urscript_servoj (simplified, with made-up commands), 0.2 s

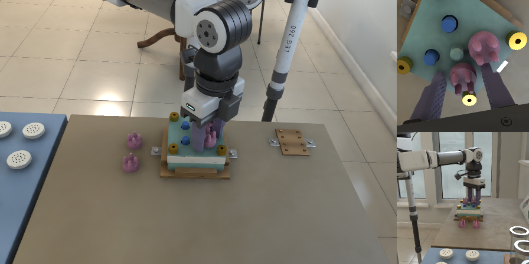R joints 52 98 -83 118 -79 92 1, 657 63 68, 0 1 -100, -92 40 1, 44. Torso joints 515. Base. Camera 1074 155 489, -70 -19 -69, -33 94 8
servoj([0.9037, 1.7185, -1.4488, 2.0665, -1.3768, 1.6007, 0.0145])
rq_move(152)
set_torso([0.515])
set_base([0.000, 0.000, 0.0000])

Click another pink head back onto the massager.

servoj([0.9037, 1.7377, -1.4198, 2.0575, -1.3469, 1.6186, 0.0118])
